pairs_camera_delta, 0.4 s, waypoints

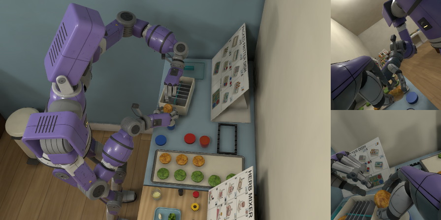R 11 -2 1561, 27 -39 88, 96 18 -22, 42, tips 14 18 124, 24 74 125, 6 75 125, -10 42 57. L 15 -57 1545, -7 90 43, 27 -40 88, 16, tips 15 -25 125, 15 -69 125, 6 -44 74, -10 -40 66. Base. Camera 1395, -8 -58 -81

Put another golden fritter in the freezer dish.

R: position x=+1 y=-26 z=-11 rotation rx=-0.4 ry=-0.2 rz=-0.3 grip=-15 thumb thumb_x=+1 thumb_y=+8 thumb_z=-1 index index_x=+0 index_y=-4 index_z=-1 middle middle_x=+0 middle_y=-4 middle_z=-1 ring ring_x=+0 ring_y=+0 ring_z=+0 | L: position x=+0 y=+0 z=+0 rotation rx=+0.1 ry=-0.2 rz=-0.1 grip=-3 thumb thumb_x=+0 thumb_y=-4 thumb_z=+0 index index_x=-1 index_y=+2 index_z=+0 middle middle_x=+0 middle_y=+0 middle_z=+0 ring ring_x=+0 ring_y=+0 ring_z=+0 | base forward=+0 left=+0 turn_left=+0.0
